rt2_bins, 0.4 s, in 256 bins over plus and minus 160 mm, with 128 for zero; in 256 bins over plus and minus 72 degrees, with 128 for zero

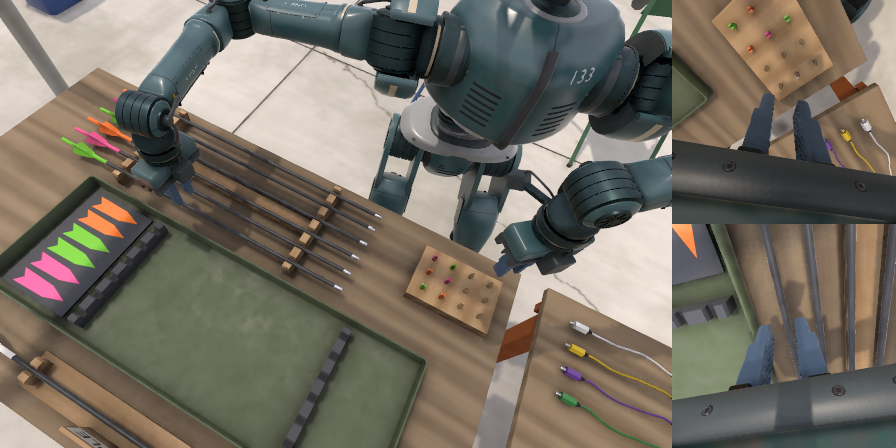R 296 -579 883, 0 1 -100, -95 30 0, 22. L 374 24 989, 0 0 -100, -39 92 0, 20. Base. Camera 664 -260 1517, -50 -1 -87, -17 98 9

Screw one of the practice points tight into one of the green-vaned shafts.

0 128 128 128 128 128 128 204 131 122 120 128 128 178 208 128 128 128
